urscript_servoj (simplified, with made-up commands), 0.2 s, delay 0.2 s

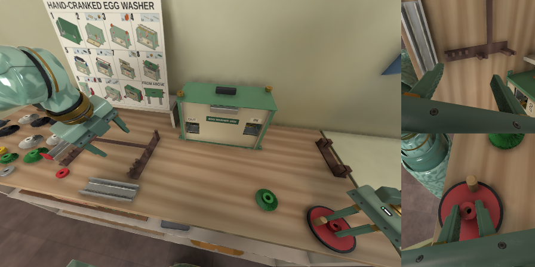R joints 39 89 -44 119 142 -85 114, 345 -323 31, -20 55 -81, 94 34 0, 24. L joints 97 78 -65 138 131 -119 -9, 405 308 170, 24 -1 -97, 92 -32 23, 77. Torso joints 219. Base. Head 11 45. Camera 200 15 455, 69 13 -71, 19 -98 0
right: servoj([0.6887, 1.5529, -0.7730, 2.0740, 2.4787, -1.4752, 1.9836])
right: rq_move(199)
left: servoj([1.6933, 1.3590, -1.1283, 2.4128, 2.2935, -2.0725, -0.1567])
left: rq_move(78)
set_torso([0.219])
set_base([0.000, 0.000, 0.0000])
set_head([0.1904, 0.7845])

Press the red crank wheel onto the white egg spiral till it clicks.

right: servoj([0.7401, 1.5335, -0.7150, 2.0625, 2.5313, -1.5452, 1.8954])
right: rq_move(255)
left: servoj([1.5607, 1.5905, -1.1437, 2.3914, 2.2511, -1.7947, -0.4100])
left: rq_move(75)
set_base([0.000, 0.000, 0.0001])
